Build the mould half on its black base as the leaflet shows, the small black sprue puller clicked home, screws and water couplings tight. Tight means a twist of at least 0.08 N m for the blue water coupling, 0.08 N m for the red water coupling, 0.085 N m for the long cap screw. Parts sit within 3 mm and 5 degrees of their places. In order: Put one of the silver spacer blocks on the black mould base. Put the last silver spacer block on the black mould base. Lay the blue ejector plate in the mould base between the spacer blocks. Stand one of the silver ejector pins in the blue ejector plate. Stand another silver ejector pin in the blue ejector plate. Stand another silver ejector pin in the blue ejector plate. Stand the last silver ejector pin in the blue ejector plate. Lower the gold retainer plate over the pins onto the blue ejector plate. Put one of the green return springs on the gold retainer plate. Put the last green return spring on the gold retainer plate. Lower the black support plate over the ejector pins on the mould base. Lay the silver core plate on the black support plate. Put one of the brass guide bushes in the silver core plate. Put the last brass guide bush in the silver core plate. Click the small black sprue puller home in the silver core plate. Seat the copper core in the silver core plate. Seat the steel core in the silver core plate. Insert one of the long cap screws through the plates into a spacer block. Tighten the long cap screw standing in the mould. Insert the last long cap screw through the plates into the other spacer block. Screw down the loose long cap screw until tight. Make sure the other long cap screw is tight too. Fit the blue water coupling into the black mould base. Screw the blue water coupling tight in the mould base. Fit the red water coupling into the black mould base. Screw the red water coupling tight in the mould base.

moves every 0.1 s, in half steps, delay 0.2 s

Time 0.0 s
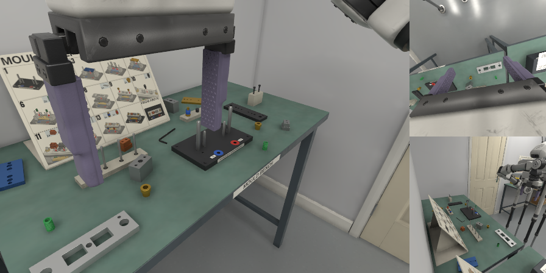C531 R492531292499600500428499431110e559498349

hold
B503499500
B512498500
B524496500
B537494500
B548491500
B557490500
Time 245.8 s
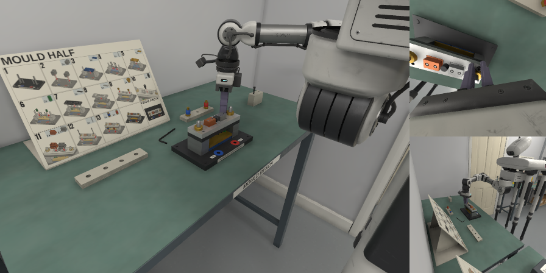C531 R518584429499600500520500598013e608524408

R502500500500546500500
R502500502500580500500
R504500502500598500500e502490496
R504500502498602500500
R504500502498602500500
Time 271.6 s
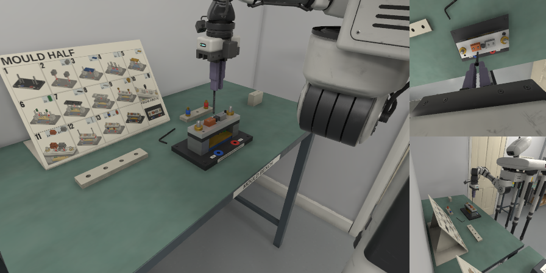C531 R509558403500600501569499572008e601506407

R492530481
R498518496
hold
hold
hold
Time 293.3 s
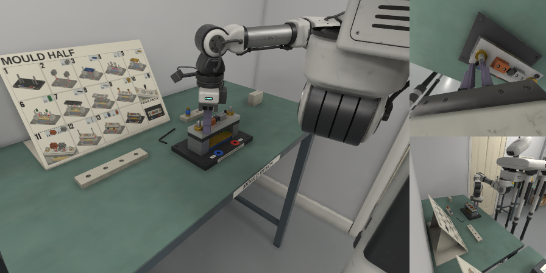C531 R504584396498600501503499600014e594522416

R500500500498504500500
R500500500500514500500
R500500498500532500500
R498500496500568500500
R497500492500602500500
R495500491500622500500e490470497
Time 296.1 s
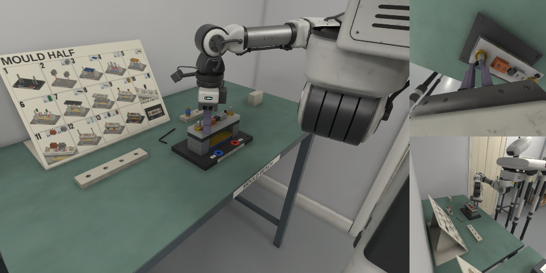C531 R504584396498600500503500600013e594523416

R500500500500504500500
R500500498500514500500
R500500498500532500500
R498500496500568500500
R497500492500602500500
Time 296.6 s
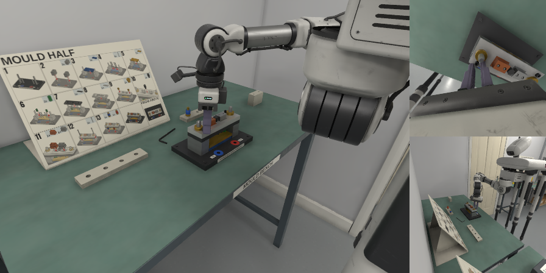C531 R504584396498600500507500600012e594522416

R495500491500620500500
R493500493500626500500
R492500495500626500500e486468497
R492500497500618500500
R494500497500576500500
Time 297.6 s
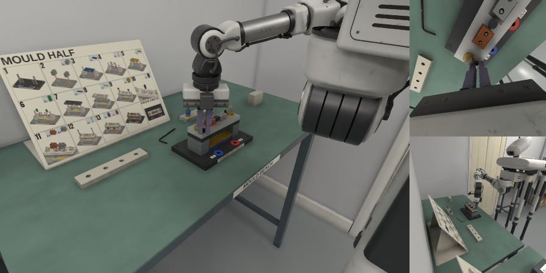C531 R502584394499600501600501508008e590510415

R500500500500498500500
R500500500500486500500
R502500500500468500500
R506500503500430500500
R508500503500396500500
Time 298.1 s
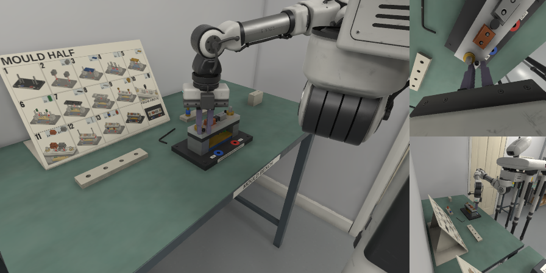C531 R502584394499600500599501514014e590511415

R508500505500378500500
R505500507500376500500
R503500508500374500500
R503500508500382500500
R501500506500424500500
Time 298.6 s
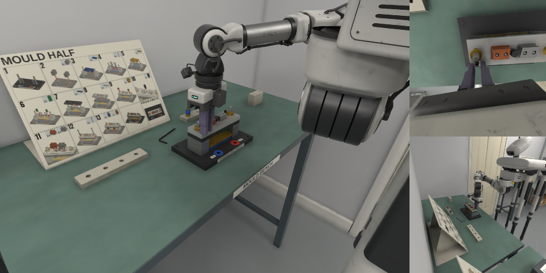C531 R504584395499600500547500588014e593518416

R500500502500470500500
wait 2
R500500500500500500486
R500500500500502500500
R500500498500514500500
R500500496500532500500e502500500
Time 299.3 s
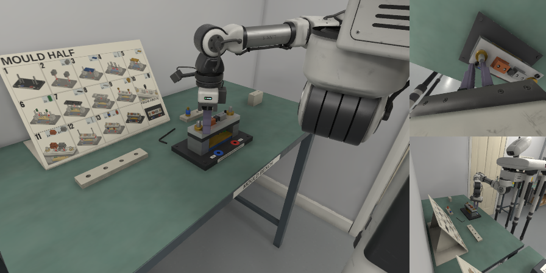C531 R504584396499600500504500600014e593522417

R499500494500568500500
R497500492500602500500
R495500491500620500500
R495500493500624500500
R493500493500626500500
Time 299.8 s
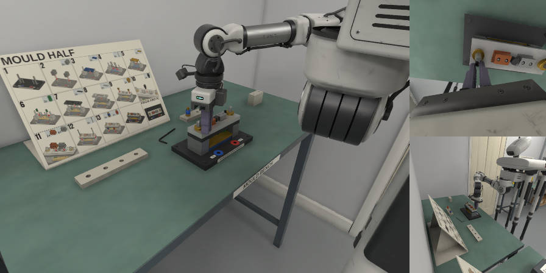C531 R504584395499600500547500588009e593519416

R492500495500618500500e488472497
R494500497500576500500e492484499
R498500498500532500500
hold
hold
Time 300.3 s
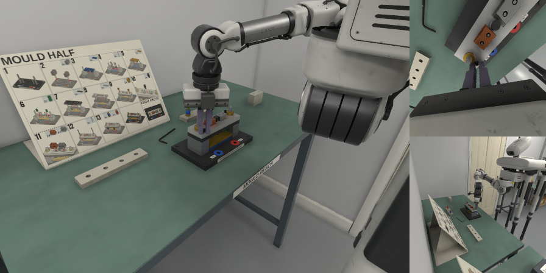C531 R502584394499600501599501511008e590511415

R500500498500500500510
R500500498500498500505
R500500498500486500500
R502500498500466500500
R504500500500428500500
R508500503500394500500
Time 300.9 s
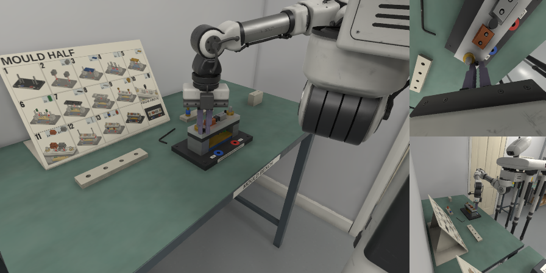C531 R502584394499600501599501510008e590511415

R508500505498376500500
R506500505498372500500
R505500507500374500500
R503500508500382500500
R501500506500424500500
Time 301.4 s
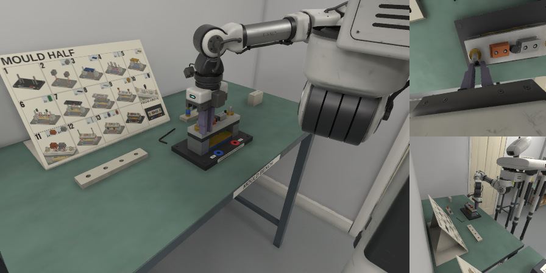C531 R504584395499600500556501583013e593518416

R500500502500468500500
hold
hold
R500500500500502500486
R500500500500504500500
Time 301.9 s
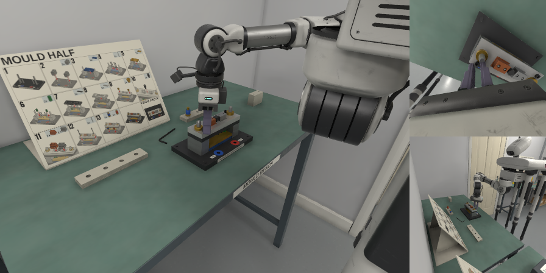C531 R504584396499600500503500600013e594522416

R500500500500514500500
R500500498500530500500e500500500
R499500494500568500500
R497500492500602500500
R495500491500622500500
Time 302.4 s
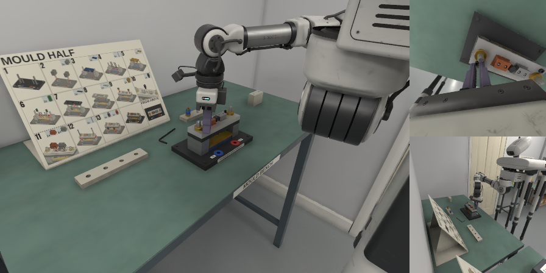C531 R504584396499600500519500598008e593522416

R493500493500626500500
R492500495500626500500
R492500497500618500500e488472497
R494500497500576500500e494486499
R498500500500530500500
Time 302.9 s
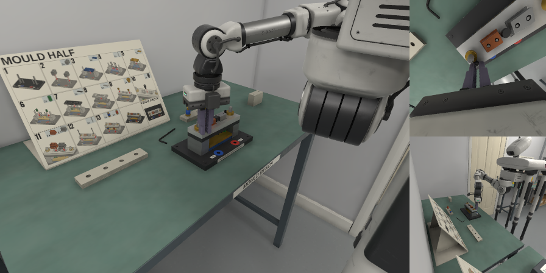C531 R503584394499600501595501531008e591513415

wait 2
R500500500500500500510
R500500500500498500506
R500500500500488500500
R502500500500468500500
R506500501500432500500
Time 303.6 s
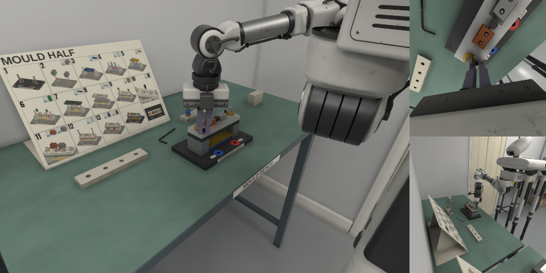C531 R502584394499600501600501509008e590511415

R508500503500398500500
R508500505500378500500
R505500507500374500500
R503500508500374500500
R503500508500382500500
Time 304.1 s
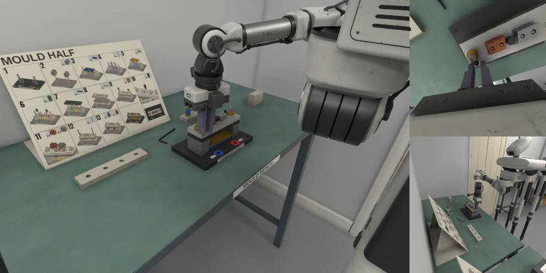C531 R504584395499600501565500576014e593518416

R501500506500424500500
R500500502500470500500
R500500500500494500500
hold
hold
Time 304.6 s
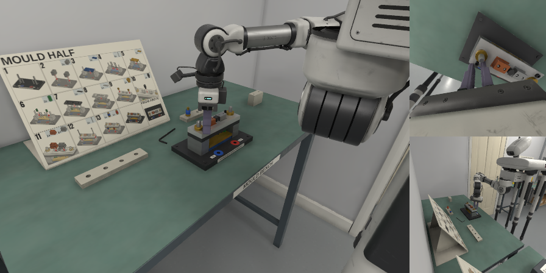C531 R504584396499600500504500600014e594522417

R500500500500502500486
R500500500500504500500
R500500498500514500500
R500500498500530500500
R498500496500568500500
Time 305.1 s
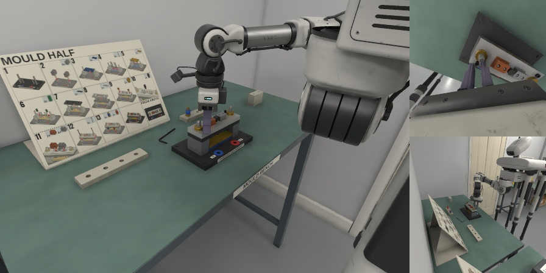C531 R504584396499600500505500600014e594522416

R497500492500602500500e494476497
R495500491500620500500e492472497
R493500493500624500500e490468497
R492500495500626500500e488464497
R492500497500618500500e488468497
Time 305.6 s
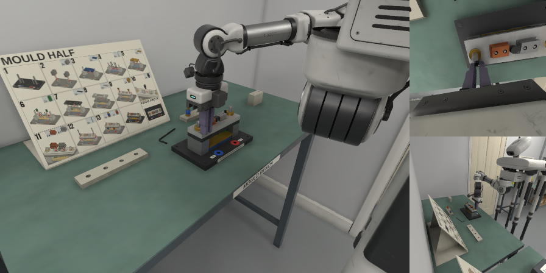C531 R504584395498600501572501569009e593518416

R494500497500578500500e492478497
hold
hold
R500500500500500500500
hold
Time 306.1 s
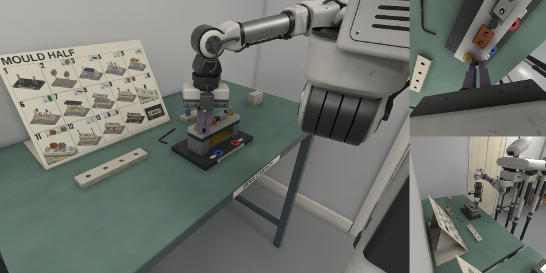C531 R502585394499600501600501508009e590511415

R500500500500500500510
R500500500500500500505
R500500500500498500500
R500500500500486500500
R502500500500468500500
R506500501500432500500
R508500503500398500500
R508500505500378500500
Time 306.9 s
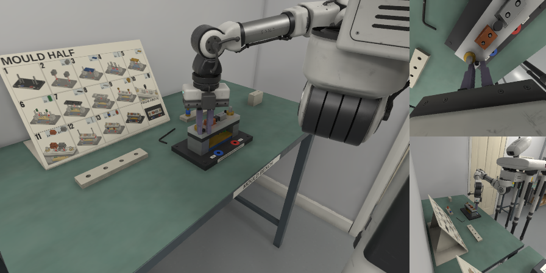C531 R503585394499600501597501524014e590512415

R505500507500374500500
R503500508500374500500
R503500508500382500500
R501500506500424500500
R500500502500470500500
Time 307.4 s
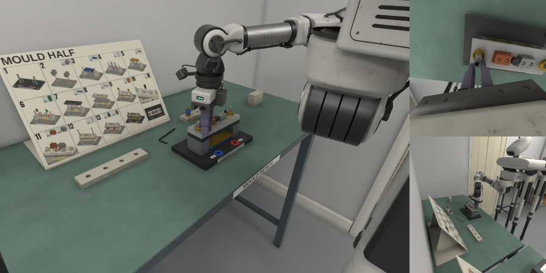C531 R504584396498600500526500596014e593520416

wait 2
R500500500500500500486
R500500500500502500500
R500500498500514500500
R500500498500532500500
R498500496500568500500e498490500
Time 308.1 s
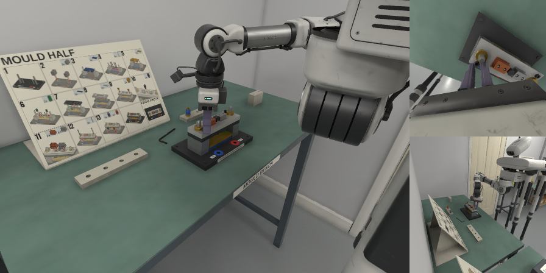C531 R504584396498600500505500600014e594522416

R497500492500602500500
R495500491500620500500
R495500493500624500500
R493500493500626500500
R492500495500618500500
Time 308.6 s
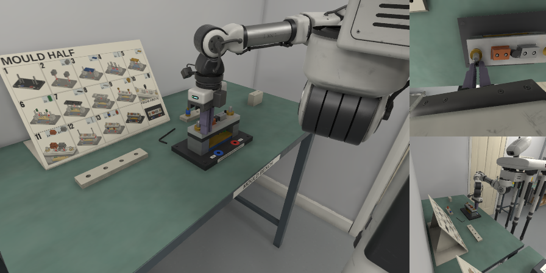C531 R504584395498600501565501576008e593518416

R494500497500576500500
R498500498498532500500
hold
hold
R500500498500500500510
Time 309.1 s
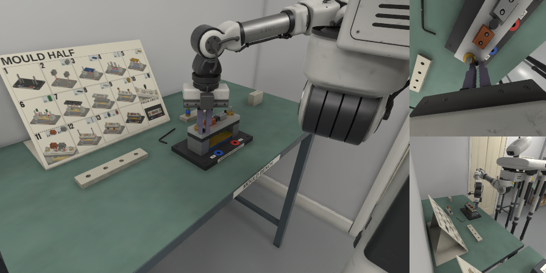C531 R502585394499600501600501508008e590511415

R500500498500498500506
R500500498500486500500
R502500500500466500500
R506500501500428500500
R508500503500394500500e516538506
R508500505500378500500e514544505
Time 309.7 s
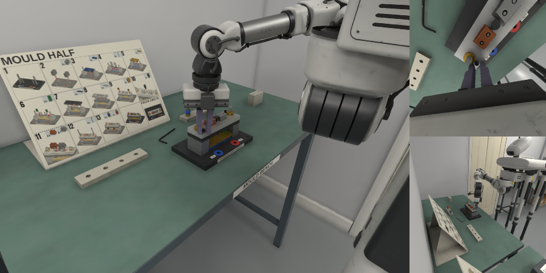C531 R503585394499600501597501523014e591512415

R505500507500376500500
R505500509500374500500
R503498508500382500500
R501500506500424500500
R500500502500468500500
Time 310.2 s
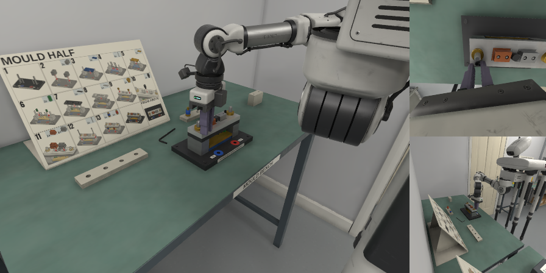C531 R504584395498600500526500596014e594522416

hold
hold
R500500500500502500486
R500500500500504500500
R500500500500514500500
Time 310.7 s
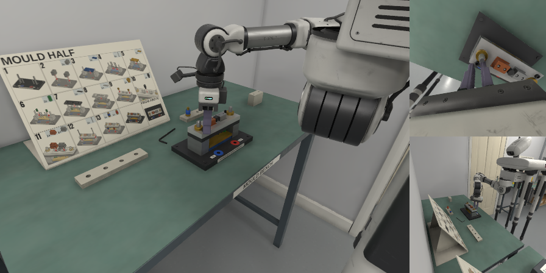C531 R504584396498600500503500600014e594523416

R500500498500532498500
R499500494500568498500
R497500492500602500500
R495500491500620500500e494472497
R495500493500626500500e490472497
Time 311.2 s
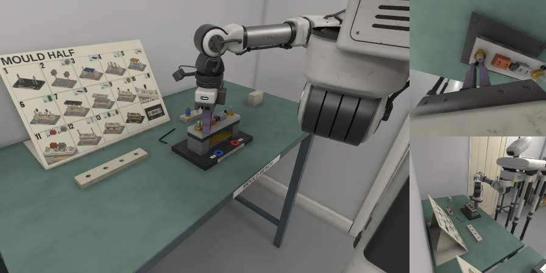C531 R504584395499600500537500593008e593519416

R492500495500626500500
R492500495500618500500
R494500497500576500500
R498500498500530500500
hold
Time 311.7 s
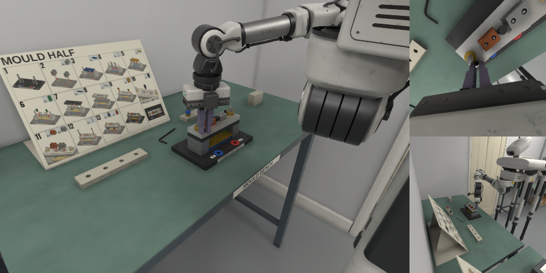C531 R503584394499600501598501522008e591512415

R500500500500500500500
R500500500500500500510
R500500500500500500506
R500500498500498500500
R500500498500486500500
R502500500500468500500
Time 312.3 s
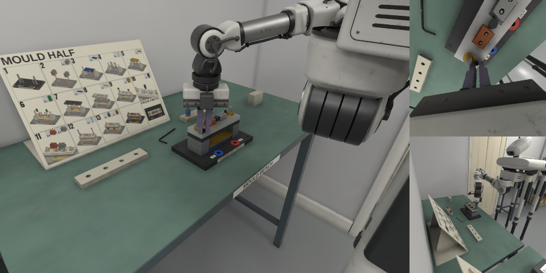C531 R502584394499600501600501508008e590511415

R506500503500432500500
R508500505500398500500
R508500505500378500500
R505500507500374500500
R505500509500374500500e510540505
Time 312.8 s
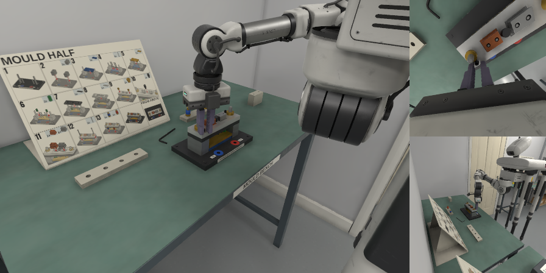C531 R503584394499600501586501550014e592515415

R503500508500382500500e506536505
R501500506500424500500e500526504
R500500502500468500500
hold
hold
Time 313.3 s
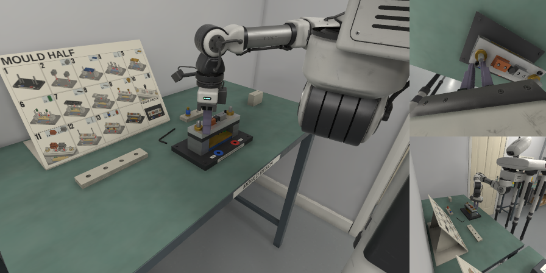C531 R504584396499600500504500600014e594524417

R500500500500502500486
R500500500500504500500
R500500498500514500500
R500500498500532500500
R499500494500568500500
